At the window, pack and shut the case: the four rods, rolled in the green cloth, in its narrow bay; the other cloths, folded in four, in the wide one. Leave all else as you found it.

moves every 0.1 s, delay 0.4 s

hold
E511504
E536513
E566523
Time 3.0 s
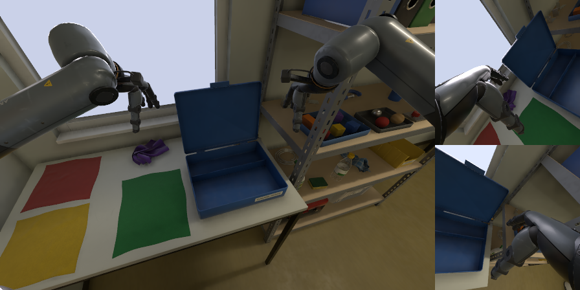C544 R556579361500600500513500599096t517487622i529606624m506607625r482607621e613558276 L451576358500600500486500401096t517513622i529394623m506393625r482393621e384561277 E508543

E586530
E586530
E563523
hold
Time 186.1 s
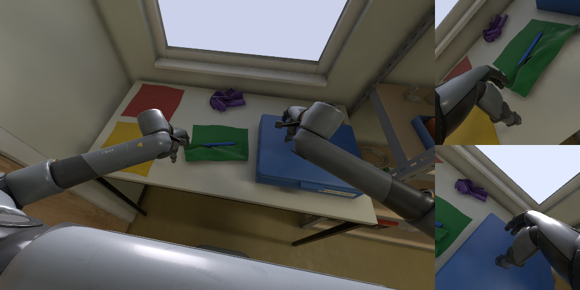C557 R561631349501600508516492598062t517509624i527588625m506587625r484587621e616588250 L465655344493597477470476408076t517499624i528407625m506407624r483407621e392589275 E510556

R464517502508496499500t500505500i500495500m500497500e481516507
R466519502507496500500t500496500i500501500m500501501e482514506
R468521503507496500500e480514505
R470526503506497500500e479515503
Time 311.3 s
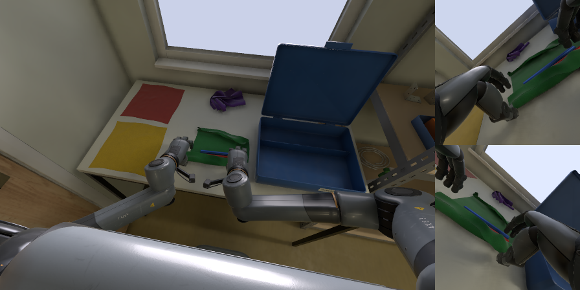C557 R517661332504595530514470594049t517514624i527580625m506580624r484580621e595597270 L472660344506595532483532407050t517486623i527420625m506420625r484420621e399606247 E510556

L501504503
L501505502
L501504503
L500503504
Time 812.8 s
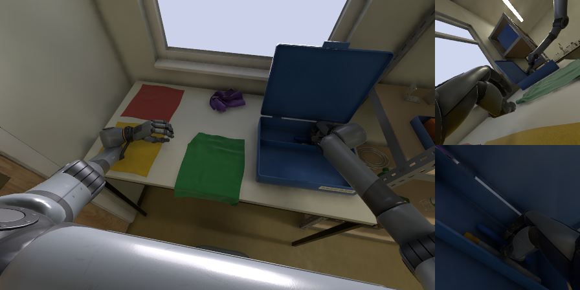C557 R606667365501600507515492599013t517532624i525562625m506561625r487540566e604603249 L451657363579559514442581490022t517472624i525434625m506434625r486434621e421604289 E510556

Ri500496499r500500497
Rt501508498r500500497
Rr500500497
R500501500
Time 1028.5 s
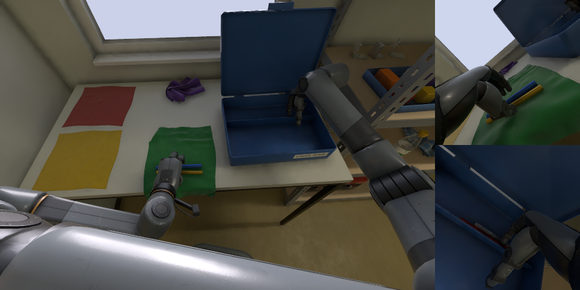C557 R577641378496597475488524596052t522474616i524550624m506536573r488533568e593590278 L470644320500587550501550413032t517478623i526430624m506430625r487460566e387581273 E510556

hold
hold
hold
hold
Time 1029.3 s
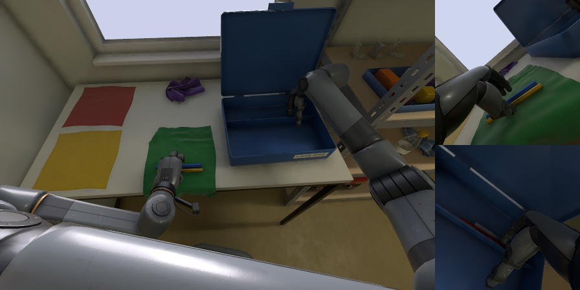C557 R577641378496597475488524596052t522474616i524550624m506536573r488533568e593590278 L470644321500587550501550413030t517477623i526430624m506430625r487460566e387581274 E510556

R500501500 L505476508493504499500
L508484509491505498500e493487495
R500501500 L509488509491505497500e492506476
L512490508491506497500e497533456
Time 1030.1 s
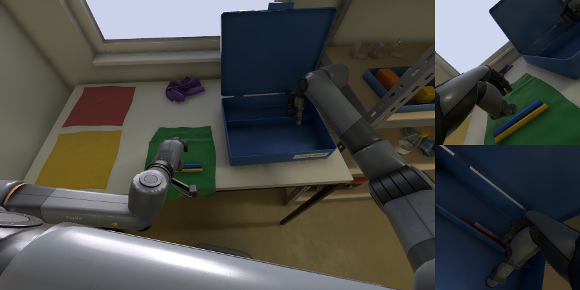C557 R577642378496597475488524596052t522474616i524550624m506536573r488533568e593590278 L474630324507593536495536407030t517477623i526430624m506430625r487460566e383573271 E510556

L515492523487505496500e523524522
R500502501 L524491528486505496500e521514547
R500502501 L530491531486504496500e526509556
L534492531487503497500
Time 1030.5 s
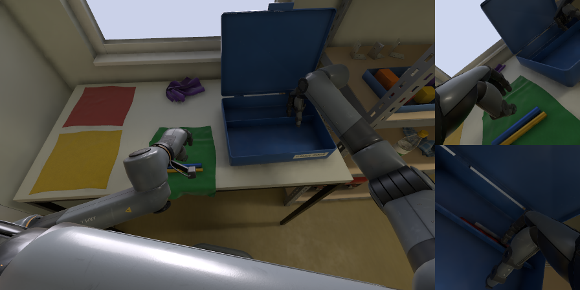C557 R577642378496597475488524596052t522474616i524550624m506536573r488533568e593591278 L478627329512597522489524403030t517477623i526430624m506430625r487460566e390596250 E510556

R500501499 L536492530489503497500
R500501499 L537494529491502497500
R500501500 L535496528492502498500
R500501500 L532498525493502499500
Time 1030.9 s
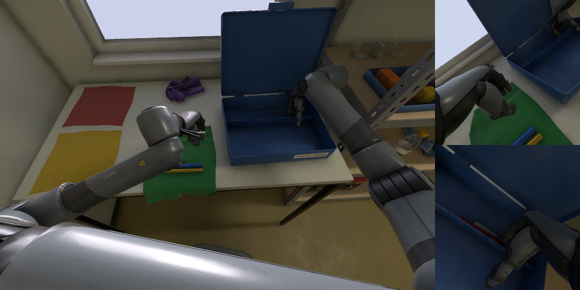C557 R577643378496597475488524596052t522474616i524550624m506536573r488533568e593591277 L489623340519598501483504401030t517477623i526430624m506430625r487460566e400603265 E510556

L527499522495501499500
R500501499 L520499516497500499500
L513499510499500499500
L506500504500500499500
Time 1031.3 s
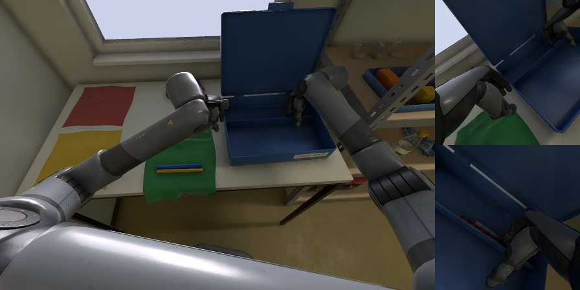C557 R577643378496597475488524596052t522474616i524550624m506536573r488533568e593591278 L504621352521597486480490403030t517477623i526430624m506430625r487460566e416604285 E510556

hold
hold
hold
hold
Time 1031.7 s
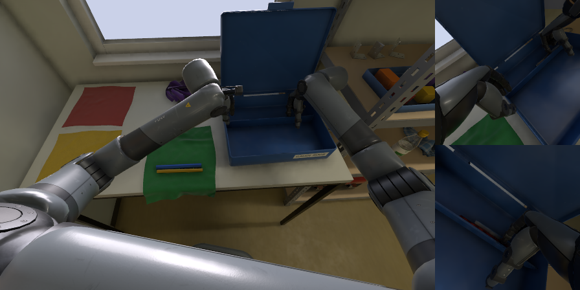C557 R577644378496597475488524596052t522474616i524550624m506536573r488533568e593591277 L512621358522596481479486403030t517477623i526430624m506430625r487460566e425602294 E510556

R500500500
R500501500
R499503500
R499504500
R500504500
R500504500
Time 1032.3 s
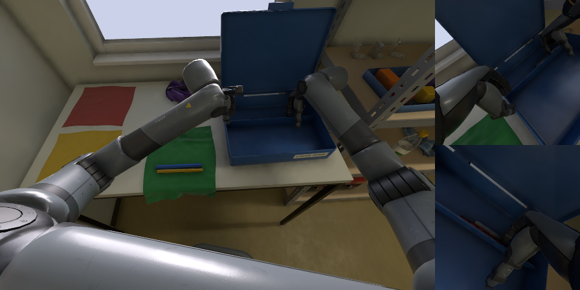C557 R577644378496597475488524596052t522474616i524550624m506536573r488533568e593591277 L512621358522596482479486403030t517477623i526430624m506430625r487460566e426602294 E510556

R500500500
hold
hold
hold
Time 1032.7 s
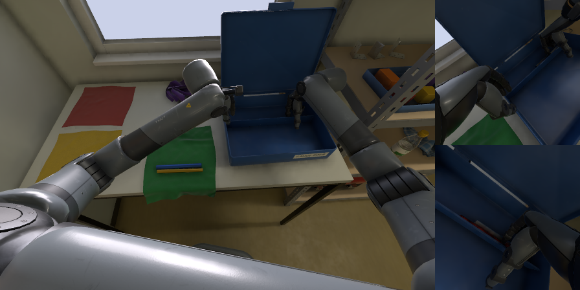C557 R577645378496597475488524596052t522474616i524550623m506536573r488533568e592591278 L512621358522596482479486403030t517477623i526430624m506430625r487460566e426602294 E510556

hold
hold
hold
R501501500
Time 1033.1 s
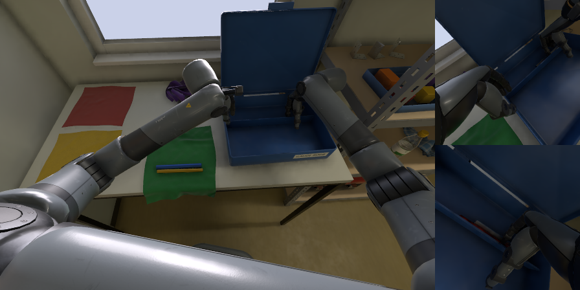C557 R577645378496597475488524596052t522474616i524550623m506536573r488533568e592591278 L512621358522596482479486403030t517477623i526430624m506430625r487460566e426602294 E510556

R501501501500501500500
R500502502
R500502503
R500502503
R500501503
R500501503
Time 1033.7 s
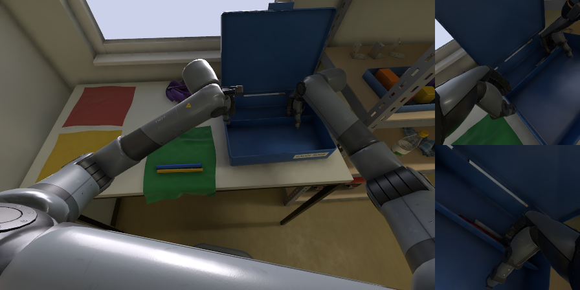C557 R577645378496597475489524596052t522474616i524549623m506536573r488533568e592591278 L512621358522596482479486403030t517477623i526430624m506430625r487460566e426602294 E510556

hold
R500502502
hold
hold
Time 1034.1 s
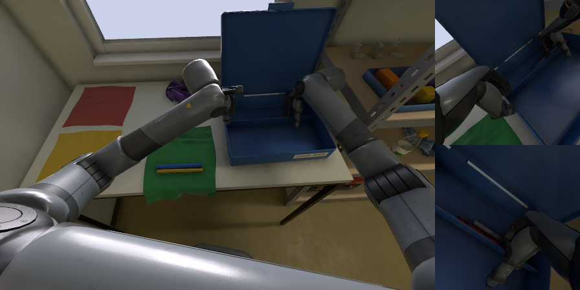C557 R577645380496597475489524596051t522474616i524547622m506536573r488533568e591591279 L512621358522596482479486403030t517477623i526430624m506430625r487460566e426602294 E510556

hold
R500500498503500500500
R500498497506500500500
R501497495510499500500
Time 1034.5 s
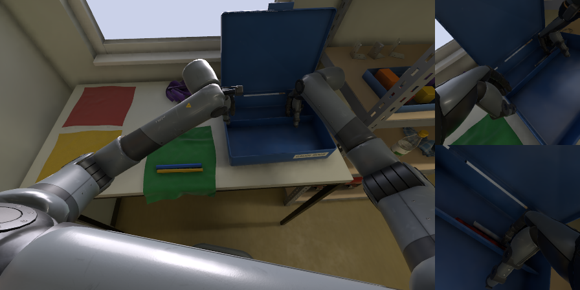C557 R577645380496597475489524596050t522474616i523546622m506536573r488533568e591590280 L512621358522596482479486403030t517477623i526430624m506430625r487460566e426602294 E510556

R501497494514499499500
R501499494516500500500
R500499495516500501500
R500500496513500501500
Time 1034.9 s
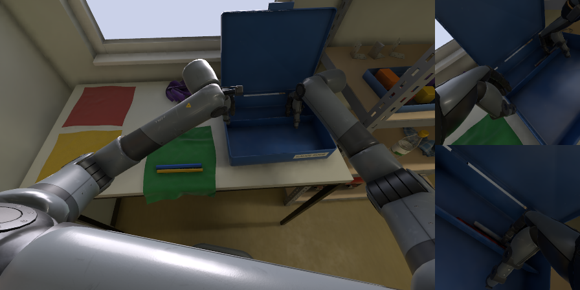C557 R577645380496598481489518598052t522474616i524549623m506536573r488533568e592592277 L512621358522596482479486403030t517477623i526430624m506430625r487460566e426602294 E510556

R500501497508500501500
R500501499504500500500
hold
hold
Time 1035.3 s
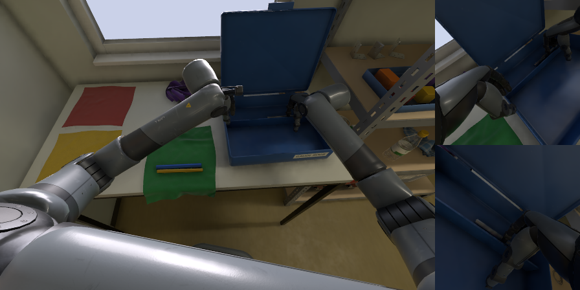C557 R577644378496600504488496599052t522474616i524550624m506536573r488533568e597599265 L512621358522596482479486403030t517477623i526430624m506430625r487460566e426602294 E510556

hold
hold
hold
R500500500501500501500
R499501500
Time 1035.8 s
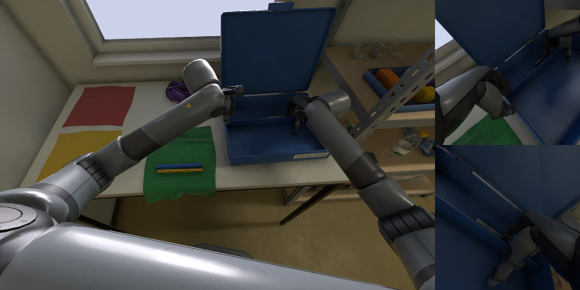C557 R577645378496599509488490599052t522474616i524550624m506536573r488533568e598601261 L512621358522596482479486403030t517477623i526430624m506430625r487460566e426602294 E510556

hold
R499502500
R500503501
R500503501
R500502502
R500501502
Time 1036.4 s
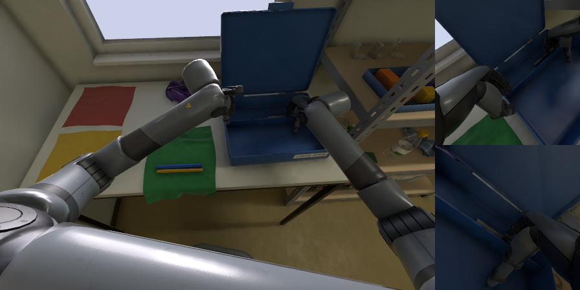C557 R577645378495599510488489599052t522474616i524550624m506536573r488533568e598602261 L512621358522596482479486403030t517477623i526430624m506430625r487460566e426602294 E510556

R500501502
R500502502
R500502502
R500501502
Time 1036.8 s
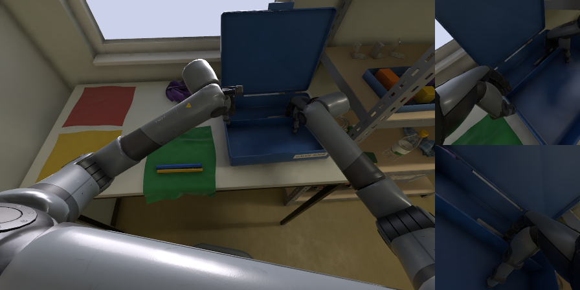C557 R577646378495599510488489599052t522474616i524550624m506536573r488533568e597602261 L512621358522596482479486403030t517477623i526430624m506430625r487460566e426602294 E510556

R499500502
R499500503
hold
R500499502
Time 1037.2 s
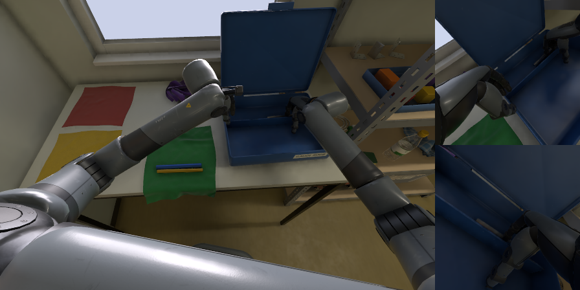C557 R577647379495599510488489599052t522474616i524550624m506536573r488533568e597602262 L512621358522596482479486403030t517477623i526430624m506430625r487460566e426602294 E510556

R500500502
hold
hold
hold
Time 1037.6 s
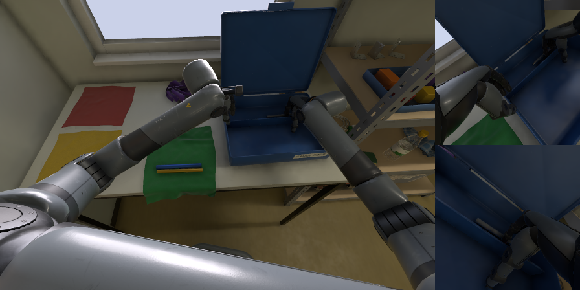C557 R576647380495599510488489599052t522474616i524550624m506536573r488533568e596601263 L512621358522596482479486403030t517477623i526430624m506430625r487460566e426602294 E510556

hold
hold
Lt499508500i500502500m500502500r500502499
Lt498510501m500504499
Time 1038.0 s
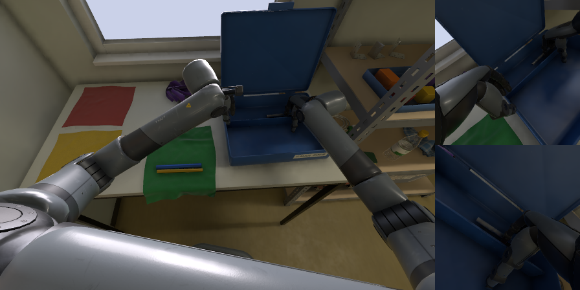C557 R576647381495599510488490599052t522474616i524550624m506536573r488533568e596601264 L512621358522596482479486403030t517477623i526430624m506430625r487460566e426602294 E510556

Lt498511501m500504499
Lt498511500i500502500m500504498r500502499
Lt498511499i500502500m500504498
Lt498511499i500502500m500504498r500502499
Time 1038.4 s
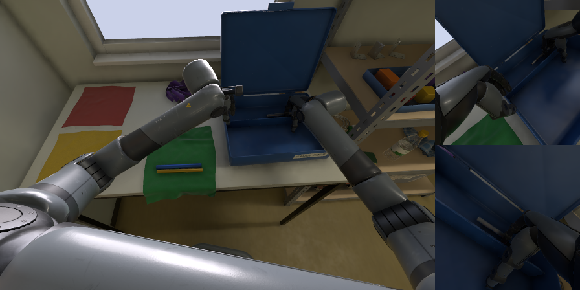C557 R576647381495599510488489599052t522474616i524550624m506536573r488533568e596601264 L512621358522596482479486403031t517478623i526431624m506430625r487460566e426602294 E510556

Lt498510499i500502500m500504498
Lt499508499i500502500m500504498r500502500
Lt499507499i500502500m500504498
Lt499506499i500502500m500504498
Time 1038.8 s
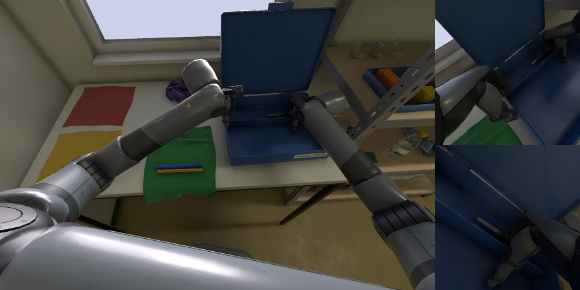C557 R576647381495599510488489599052t522474616i524550624m506536573r488533568e596601264 L512621358522596482479486403041t514491624i525433624m506435623r487463565e426602294 E510556

Lt499505499i500502500m500504498r500501501
Lt499505499i500502500m500504498
R500499500 L501500500t499505499i500502500m500504498
R500495500 L505501504t500505499i500502500m500504498r500501501
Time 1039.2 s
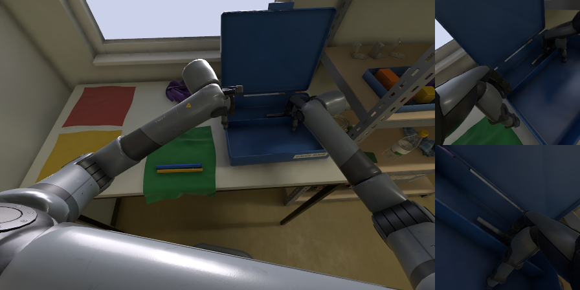C557 R576647381495599510488489599052t522474616i524550624m506536573r488533568e596601264 L512621358522596482479486403048t513502623i525436624m506440620r487465565e426602294 E510556

R500490500 L509503509500499499500t500505499i500502500m500504498
R501484499 L516506514499498498500t500505499i500502500m500504498r500501501
R501479497499500499500 L522508519499498498500t499505499i500502500m500504498r500501501
R502475496498499499500 L526509523499498498500t499505498i500503499m500504497
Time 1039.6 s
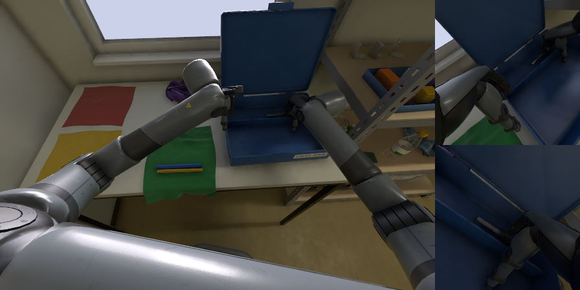C557 R576647381495599510488489599052t522474616i524550624m506536573r488533568e596601264 L512621358522596482479486403051t512508622i525438624m506445618r487466566e426602294 E510556

R502473495497498500500 L529510525499498498500t499506498m500504498
R503474495 L527509524500497498500t499506497i500503499m500504497
R503477495498498500500 L524508521500497497500i500502500m500503497
R502483495498498500500 L518506516i500502500m500503497
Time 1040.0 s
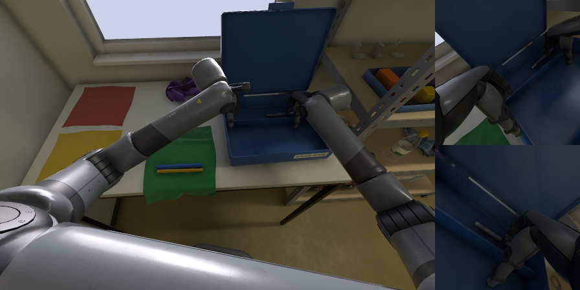C557 R577640380496599510488490599052t522474616i524550624m506536573r488533568e598600264 L519623364525595481480485403053t511515620i525440624m506450615r488467567e432602297 E510556

R502488496 L512504511500499499500t500504498i500502500m500503497
R501494498499499500500 L506502505t500503498i500503499m500503497
Li500503499m500503497
Li500503499m500503497
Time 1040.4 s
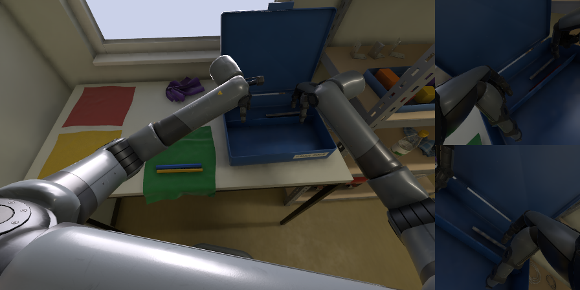C557 R578630378496600506486493599052t522474616i524550624m506536573r488533568e601596264 L531627374528594480483484403055t510521618i524443623m506455612r488467567e444599303 E510556

Lt500499500i500503499m500503497
Lt500500501m500503497
Rt499501501i501508503m500500504 Lt500500501m500503497
Rt498505503i502523505m500507523r500501500 Lm500503497
